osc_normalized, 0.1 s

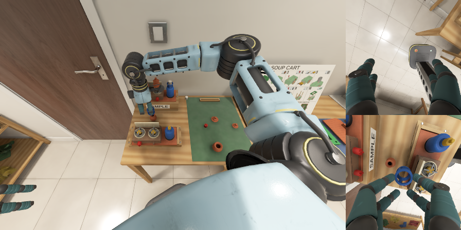R 491 -91 170, 2 0 -100, -97 22 -2, 32, tips 19 -23 131, 19 25 131, -19 15 129, -19 -15 129. L 291 331 258, 0 0 -100, 0 -100 0, 112, tips 19 66 131, 19 -66 131, -19 -66 131, -19 66 131. Base. Head -28 53. Camera 119 -34 592, 53 -29 -80, -47 -88 0

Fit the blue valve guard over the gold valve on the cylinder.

[-0.131, -0.054, 0.036, -0.004, 0.001, -0.085, 0.69, 0.000, 0.000, 0.000, 0.000, 0.000, 0.000, 0.000, 0.000, 0.000, 0.000, 0.000, 0.000, 0.000, 0.000, 0.000, 0.000, 0.000, 0.000, -1.00, 0.000, 0.000, 0.000, 0.000, 0.000, 0.000, 0.000, 0.000, 0.000, 0.000, 0.000, 0.000, 0.000, 0.000, 0.000, 0.000, 0.000]
